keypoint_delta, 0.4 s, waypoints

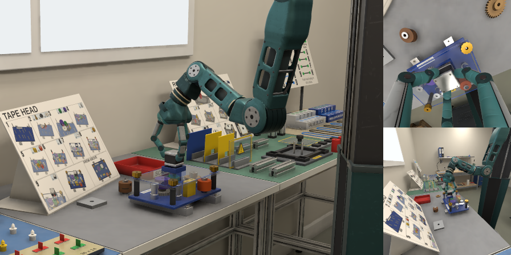R -40 420 1796, 0 100 0, 100 0 -8, 39, tips 0 -27 151, 21 12 151, -28 16 152. Base. Camera 1401, 0 19 98, 100 -3 0

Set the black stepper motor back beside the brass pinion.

R500524502514500498484500501t499529484i467485480m539475473 B500500500
